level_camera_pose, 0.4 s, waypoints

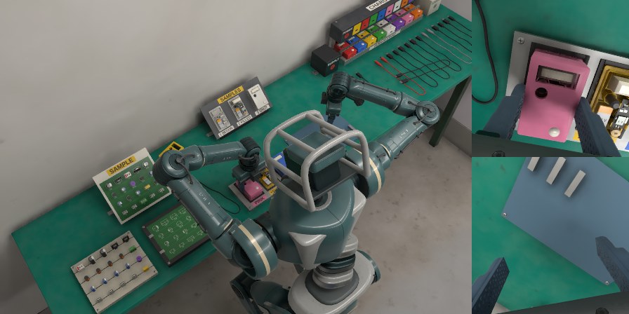R 303 1343 1178, -2 97 25, -14 25 -96, 96. L -1 1425 916, -1 100 0, 80 1 60, 53. Base. Camera 1474, -3 81 59, 100 3 0
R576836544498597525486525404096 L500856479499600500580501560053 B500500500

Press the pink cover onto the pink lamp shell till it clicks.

L500858479499600500580501560043
